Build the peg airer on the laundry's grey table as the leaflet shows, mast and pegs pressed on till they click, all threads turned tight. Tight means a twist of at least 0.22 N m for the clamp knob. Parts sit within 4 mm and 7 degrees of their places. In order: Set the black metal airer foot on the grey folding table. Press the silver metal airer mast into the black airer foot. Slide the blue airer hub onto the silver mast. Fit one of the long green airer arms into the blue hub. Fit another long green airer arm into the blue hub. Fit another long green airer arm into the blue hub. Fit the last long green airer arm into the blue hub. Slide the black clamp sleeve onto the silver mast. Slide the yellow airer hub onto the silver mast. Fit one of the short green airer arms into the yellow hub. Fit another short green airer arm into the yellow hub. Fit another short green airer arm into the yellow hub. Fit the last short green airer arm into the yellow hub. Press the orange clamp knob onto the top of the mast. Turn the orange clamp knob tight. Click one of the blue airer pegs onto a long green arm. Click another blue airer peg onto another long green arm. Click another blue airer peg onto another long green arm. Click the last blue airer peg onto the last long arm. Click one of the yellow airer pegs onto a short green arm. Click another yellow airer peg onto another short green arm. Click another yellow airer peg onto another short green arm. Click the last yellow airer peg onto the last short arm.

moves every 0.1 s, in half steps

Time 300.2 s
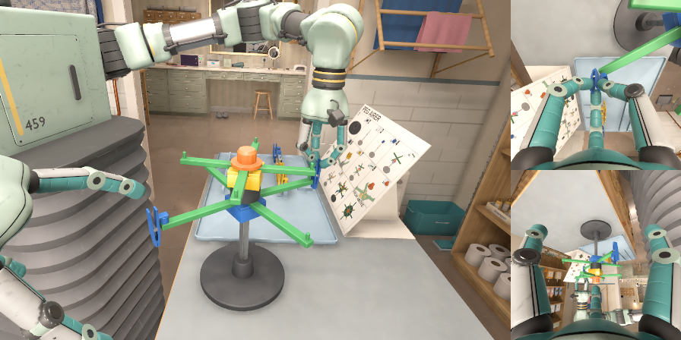C525 R461549303530581549447471580142t500418647i571541646m429541646e387514234 L536556387501600501413502451009t500511646i511493646m489494646e500490448

hold
hold
hold
L496508501503500496500t500488494i481509489m519509488
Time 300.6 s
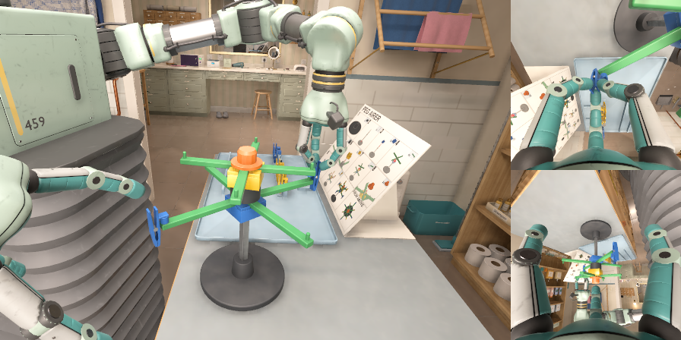C525 R461549303530581549447471580142t500418647i571541646m429541646e387514234 L536557387501600501413502451008t500510645i511493646m489493646e500491448

L494514501503500492500t500483490i476512483m525513482
L494520499506500489500i475513482m525513481
L494522501506500489500
L494520501506500489500i474513482m525514481
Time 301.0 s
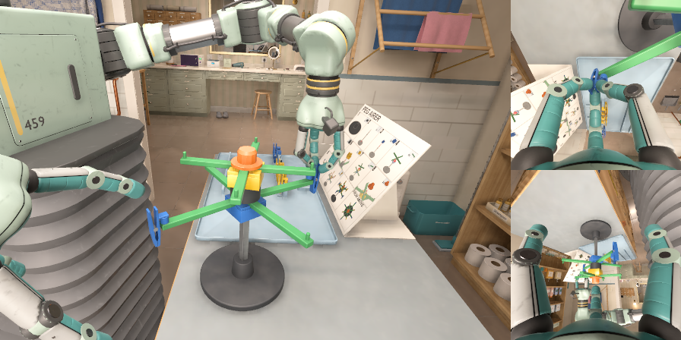C525 R461549303530581549447471580142t500418647i571541646m429541646e387514234 L535559387507600504413508451007t500508644i511493646m490492646e500491448

L494518501506500491500t500486492
L496510501505500493500
L496506501
L499498504497500508500
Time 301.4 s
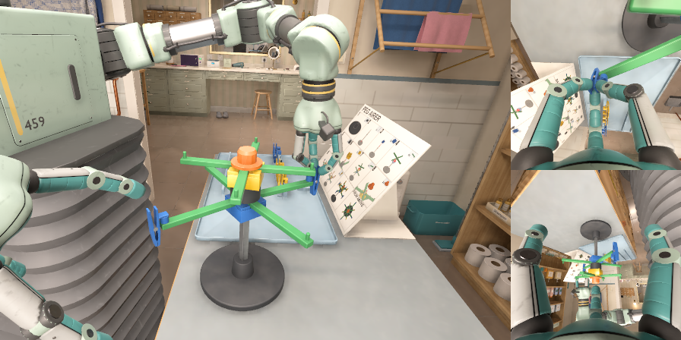C525 R461549303530581549447471580142t500418647i571541646m429541646e387514234 L535560387511599506414513451007t500508644i511492646m490492646e500490447

L503490507491500517500
L503490507491500515500
hold
L497494504498500502500
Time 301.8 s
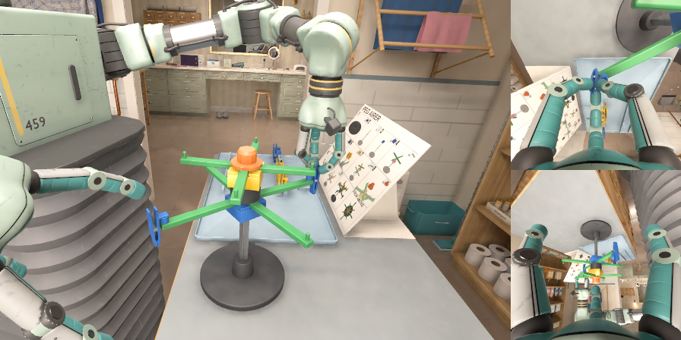C525 R461549303530582549447471580142t500418647i571541646m429541646e387514234 L535559387504600503413504451007t500509645i511493646m489493646e500491448

L497494504
hold
hold
L494500509500494500500
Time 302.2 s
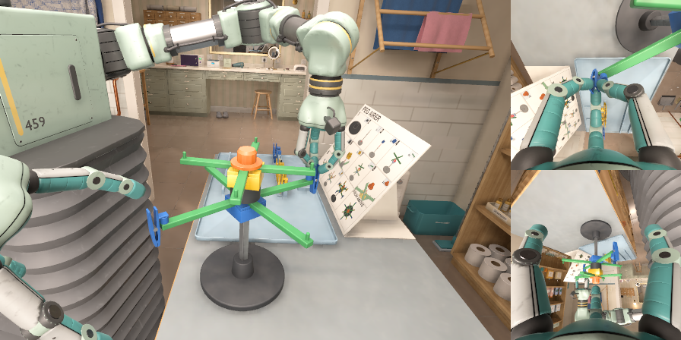C525 R461549303530582549447471580142t500418647i571541646m429541646e387514234 L535559387503600502413504451007t500510645i511493646m489494646e500491448

L489502516500488500500
L486502522500484500500
L484502524500482500500i474512481m527512480
L489502518
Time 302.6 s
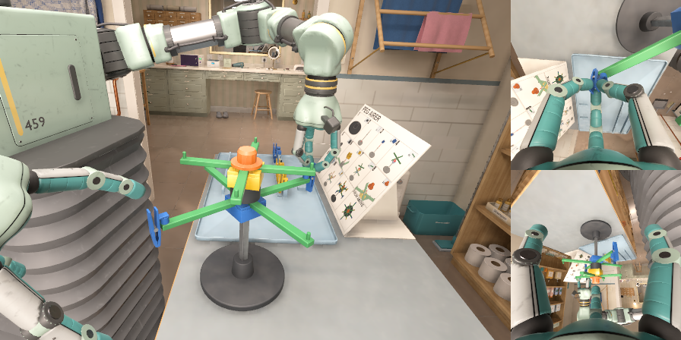C525 R461549303530581549447471580142t500418647i571541646m429541646e387514234 L534559390503600502417504444007t500509645i511493646m489494646e500491451

hold
L497500506
hold
hold
L497500506500502500500
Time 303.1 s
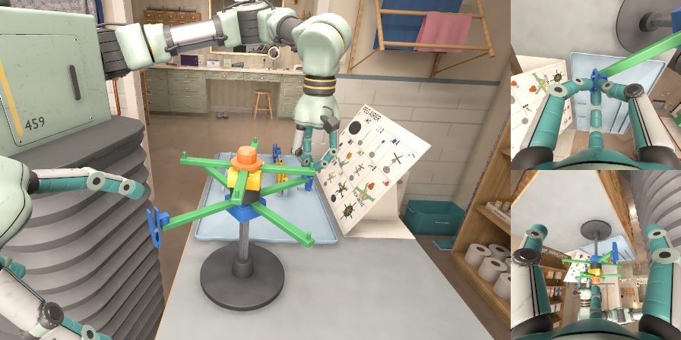C525 R461549303530581549447471580142t500418647i571541646m429541646e387514234 L533559390503600502419504442007t500509645i511493645m489494646e499492452

L497498508500506500500
hold
hold
L497500504
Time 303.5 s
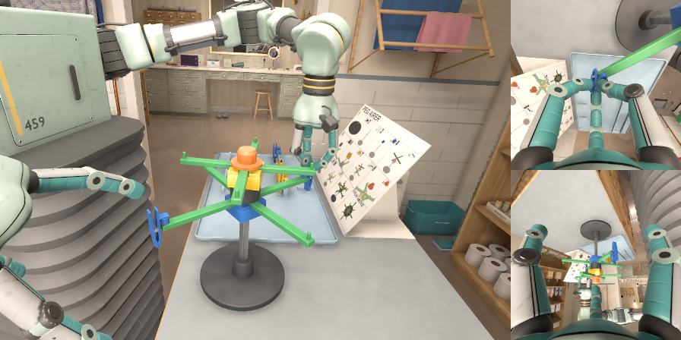C525 R461549303530581549447471580142t500418647i571541646m429541646e387514234 L533559391503600502417504444007t500509645i510492645m489494646e499491452

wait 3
Lt500489494i480510487m521509486
Lt500496498i493504496m508503496
Lt500501500i501500500m499500500
Lt500502500i502499500m498499500
Lt500503500i502499500m498499500
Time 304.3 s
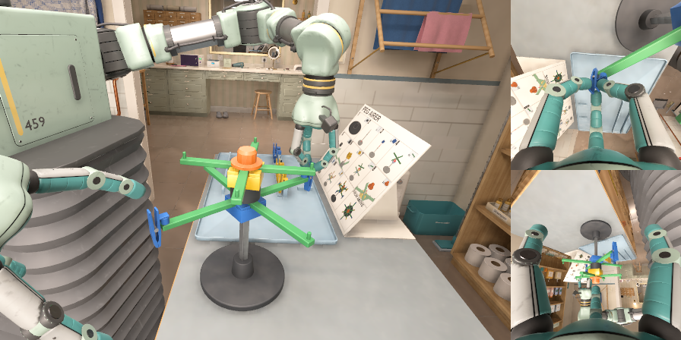C525 R461549303530581549447471580142t500418647i571541646m429541646e387514234 L533559391503600502417504444012t500511645i513491646m487493646e499491452

Lt500504500i503498500m497498500
Lt500510501i506497500m494496500
Lt500513502i507497501m495497501
Lt500513502i505498500
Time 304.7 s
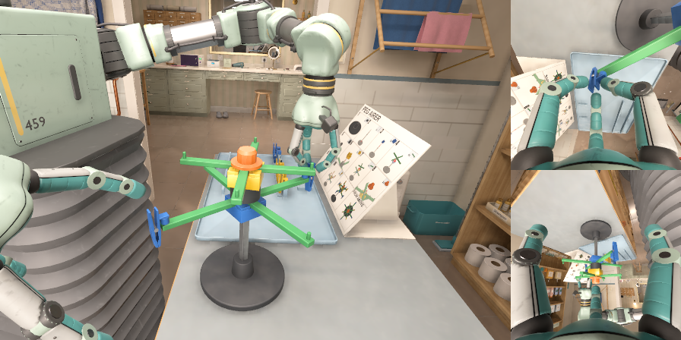C525 R461549303530582549447471580142t500418647i571541646m429541646e387514234 L533559391503600502417504444025t500518645i519489646m482490646e499491452

Lt500511502i501500500
Lt500509502
Lt500505502
Lt500499501
Lt500495500
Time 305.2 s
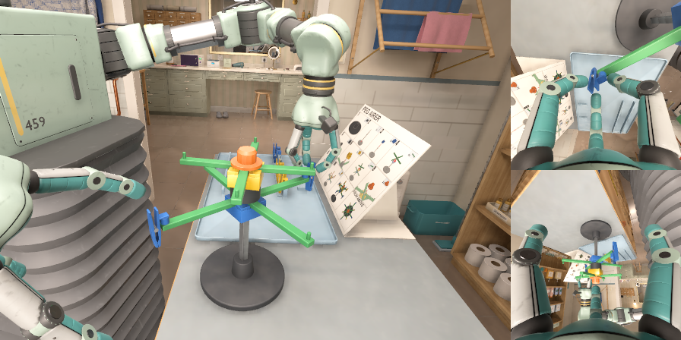C525 R461549303530582549447471580142t500418647i571541646m429541646e387514234 L533559391503600502417504444032t500528647i519489646m481490647e499492452

hold
Lt500495499
Lt500496499
L499498504t500496499
L501500506t500496499
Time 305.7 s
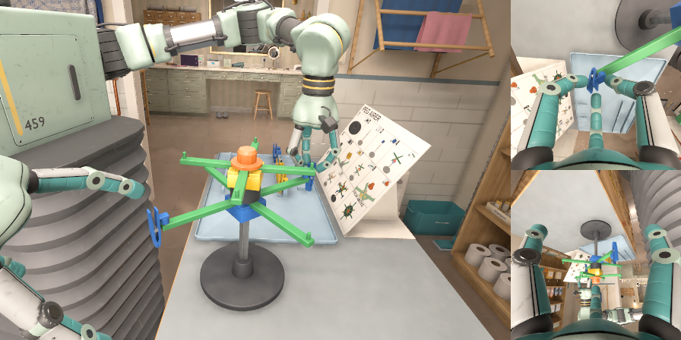C525 R461549303530581549447471580142t500418647i571541646m429541646e387514234 L533559391503600502417504444028t500523647i519489646m481490647e499491452

L501500508t500496499
L501500508t500496499
hold
hold
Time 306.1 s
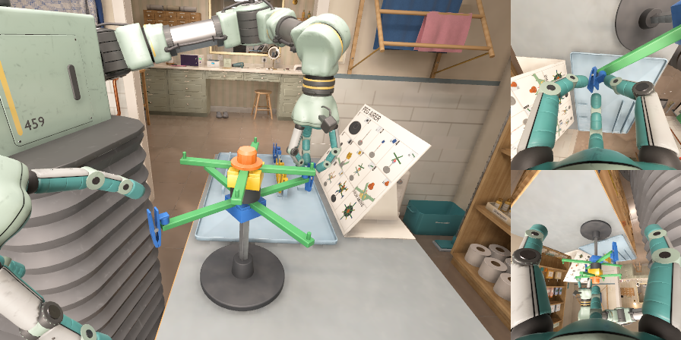C525 R461549303530581549447471580142t500418647i571541646m429541646e387514234 L533559391503600502417504444028t500522647i519489646m481490647e499492453

L499480504t500496499
L497460506500498500500t500498499
L496442522500490500500
L492440545500476500500t500501500
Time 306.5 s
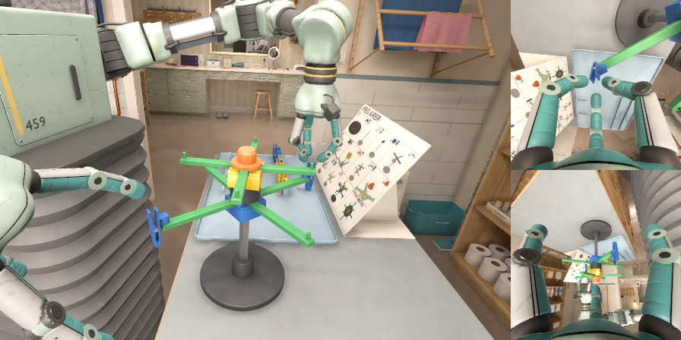C525 R462549303530582549447471580142t500418647i571541646m429541646e387514234 L533553393503600502419504441025t500519646i519489646m481490647e498488453

L491452586500454500500t500503501
L489466622498434500500
L490482649498420500500
L488496660498414500500
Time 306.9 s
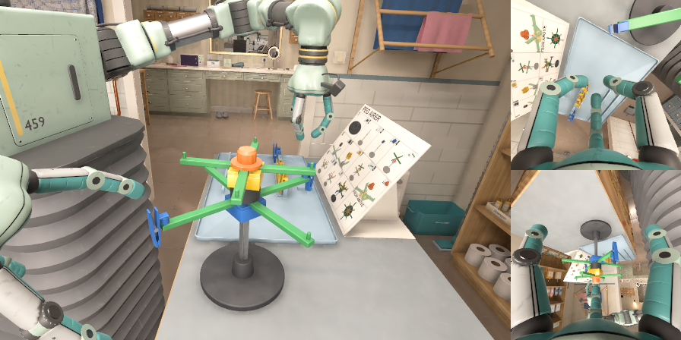C525 R461549303530581550447471580142t500418647i571541646m429541646e387514234 L532548410503600502442503418027t500522647i519489646m481490647e492486468

L488506662500412500500
L486514662500412500500
L486518660500412500500
L487522658500412500500
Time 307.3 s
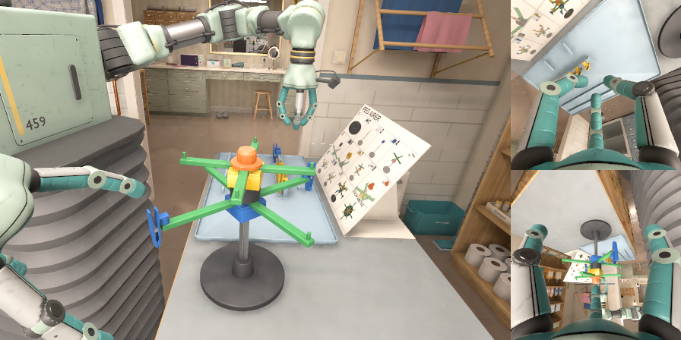C525 R461549303530582549447471580142t500418647i571541646m429541646e387514234 L530550442501600503499503400027t500522647i519489646m481490647e481491488

L489526658500412500500
L489530658500412500500
L489534658500414498500
L487538656500414498500
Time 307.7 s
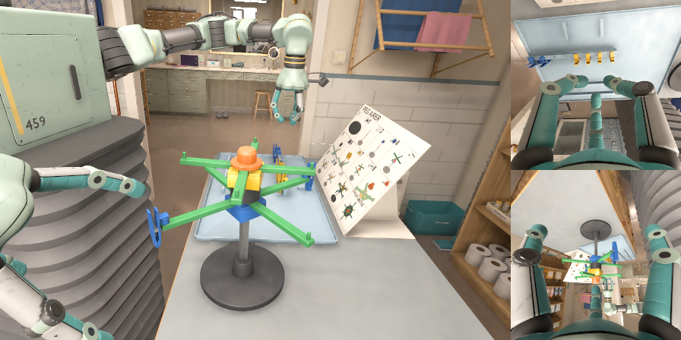C525 R461549303530582549447471580142t500418647i571541646m429541646e387514234 L529556470500600502550502413027t500522647i519489646m481490647e469498502

L487542654500416498500
L488546652500416500500
L488552650500418500500
L488556648500418500500
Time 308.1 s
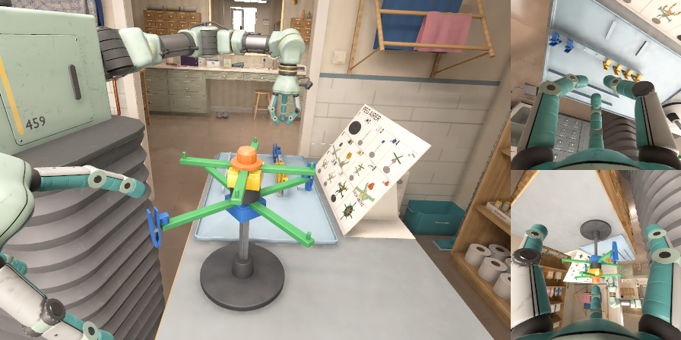C525 R461549303530582549447471580142t500418647i571541646m429541646e387514234 L528563493499600501582501443027t500522647i519489646m481490647e460505509

L489566644500420498500
L488572638500424498500
L488580618500436498500
L490580592500450498500e512520492
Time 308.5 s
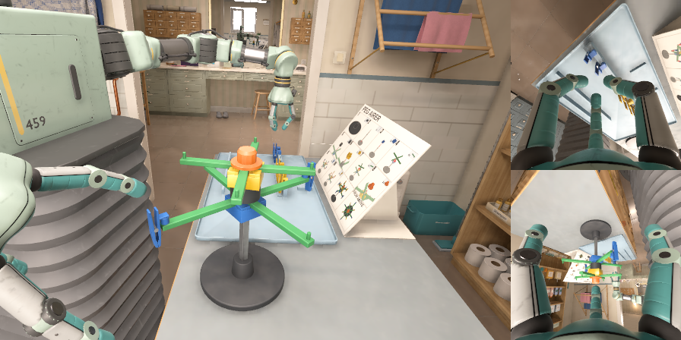C525 R461549304530582549447471580142t500418647i571541646m429541646e387514234 L526578519499600500599501490027t500522647i519489646m481490647e457510511

L494570556500470498500e518516491
L497554528502484498500
L497532508
hold
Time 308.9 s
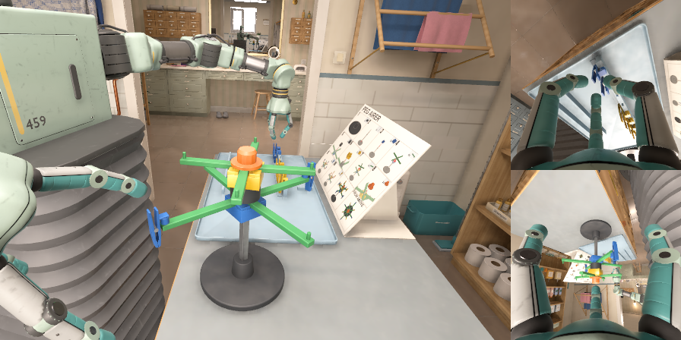C525 R462549304530582549447471580142t500418647i571541646m429541646e387514234 L526587525499600500600501500027t500522647i519489646m481490647e459512510

hold
hold
L498496500
hold
L498502498
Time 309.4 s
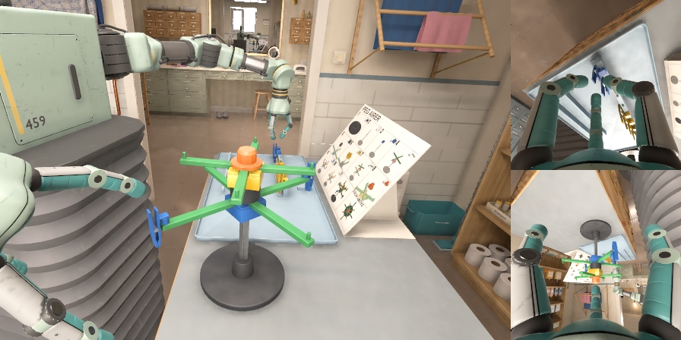C525 R461549303530582549447471580142t500418647i571541646m429541646e387514234 L526588525500600501600500500027t500522647i519489646m481490647e459513510

L495512493498498500500
L493522493498496498500
L495530493
L495532495
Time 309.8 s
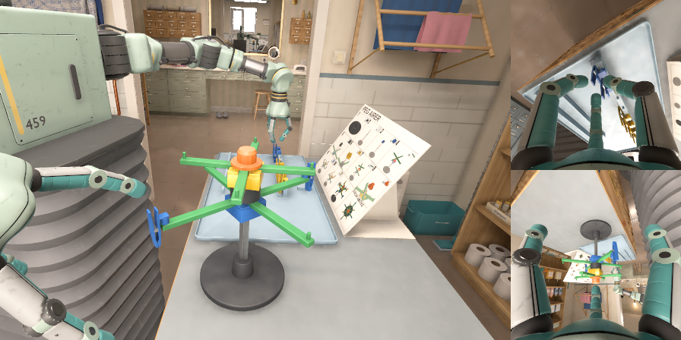C525 R461549303530582549447471580142t500418647i571541646m429541646e387514234 L526592524500600500600500502027t500522647i519489646m481490647e459514510

L496528497
L496520497
L498510498
hold
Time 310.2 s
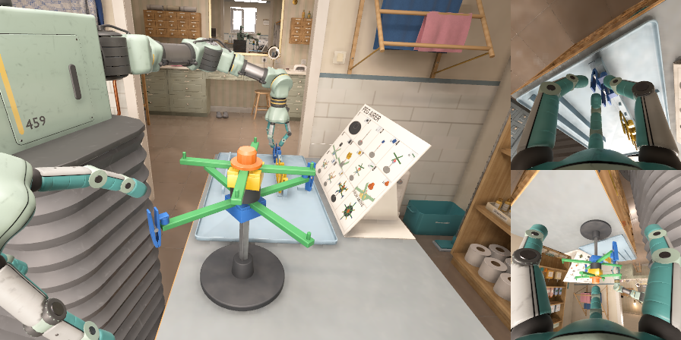C525 R461549303530582549447471580142t500418647i571541646m429541646e387514234 L526596524500600500600500502027t500522647i519489646m481490647e460515509

hold
Lt500495500i497502501m505502500
hold
Lt500495500i497502500m505503499
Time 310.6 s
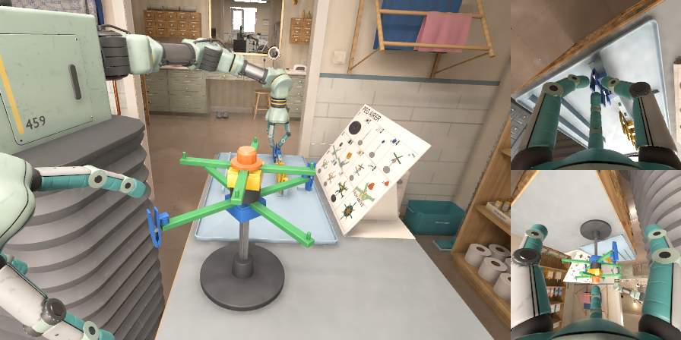C525 R461549303530582549447471580142t500418647i571541646m429541646e387514234 L526596524501600500600499502020t500518647i517490647m485491647e460515509

Lt500495500i495503500m505503500
Lt500495500i495503500m505503500
Lt500495500
Lt500495500i499501500m501501500
